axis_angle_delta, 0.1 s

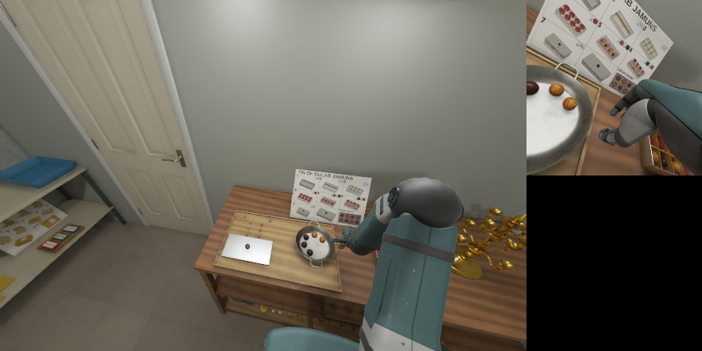R 549 -79 114, 7 5 -100, 96 -27 5, 17, tips 15 24 124, 15 69 126, 7 44 74. Base. Camera 24 191 890, 76 16 -63, 21 -98 0

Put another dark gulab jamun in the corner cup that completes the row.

position: 0.3 7.6 -0.1; rotation: -0.10 0.03 0.99 10.6; gripper: 1.7; thumb: 0.0 0.0 0.0; index: 0.0 0.1 0.0; middle: 0.0 0.0 0.0
base: 0.0 0.0 0.0
